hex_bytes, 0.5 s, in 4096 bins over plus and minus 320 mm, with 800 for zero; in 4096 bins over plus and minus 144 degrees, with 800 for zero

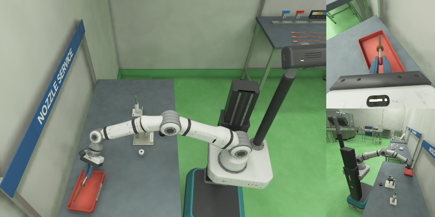R -386 1139 614, -29 77 -56, -89 0 46, 11. Base. Camera 1244, 0 72 69, 100 0 0

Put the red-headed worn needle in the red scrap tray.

7197D48BF800800800FF9800800800
